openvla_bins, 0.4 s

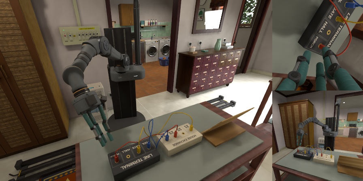R -121 199 520, 47 88 -5, 88 -46 13, 27. Base. Camera 521, -4 -90 -44

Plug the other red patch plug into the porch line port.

101 76 132 128 128 128 55 128 128 128
